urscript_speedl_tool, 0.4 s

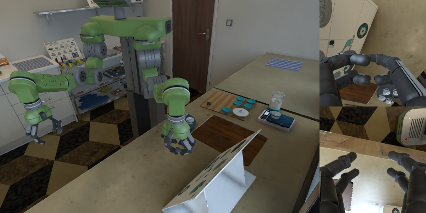R -514 523 621, 0 100 0, 53 0 85, 57, tips 18 -37 146, 18 36 147, -18 36 147, -18 -36 147. L 38 523 501, 0 100 0, -91 0 42, 0, tips 0 0 147, 18 -11 108, -18 -11 108, -18 12 109. Base. Camera 759, -2 54 84, 100 5 0

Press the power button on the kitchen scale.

speedl(in_tool([0.001, -0.006, 0.003, -0.01, 0.00, 0.00]), a=5) # right
rq_move(140) # right
set_thumb([0.000, 0.000, 0.000]) # right
set_index([0.000, 0.000, 0.000]) # right
set_middle([0.000, 0.000, 0.000]) # right
set_ring([0.000, 0.000, 0.000]) # right
speedl(in_tool([0.005, 0.001, 0.002, 0.00, 0.00, 0.00]), a=5) # left
rq_move(255) # left
set_thumb([0.000, 0.000, 0.000]) # left
set_index([0.000, 0.000, 0.000]) # left
set_middle([0.000, 0.000, 0.000]) # left
set_ring([0.000, 0.000, 0.000]) # left
set_base([-0.024, 0.003, 0.038])
